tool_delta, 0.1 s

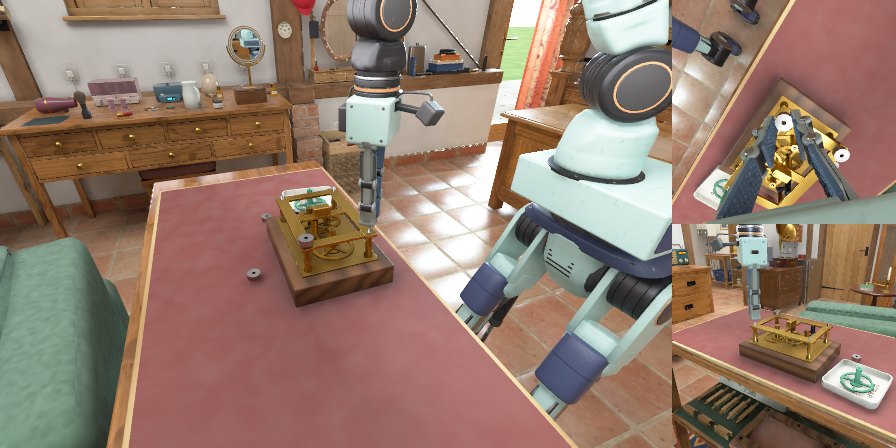R 54 277 508, -1 100 0, -33 0 -94, 22. Base. Camera 428, -1 52 86, 100 1 0

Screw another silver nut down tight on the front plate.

R500501501500500499492 B500500500
